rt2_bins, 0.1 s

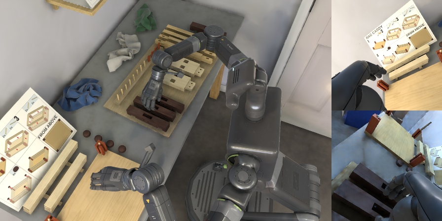R 462 -139 80, 0 0 -100, 25 97 0, 42, tips 15 18 124, 21 75 125, 4 75 125, -13 76 122, -28 78 109. L 472 328 264, 21 0 -98, -98 0 -21, 96, tips 15 12 123, 21 -106 124, 4 -106 125, -13 -107 122, -28 -104 102. Base. Camera 183 617 1223, 16 -53 -83, -97 -25 -3

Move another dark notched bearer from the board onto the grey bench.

0 128 128 122 128 128 128 142 128 128 128 128 128 128 128 128 128 128 128 128 128 128 128 128 128 128 128 128 128 0 128 128 128 128 128 128 128 128 128 128 128 128 128 128 128 128 128 128
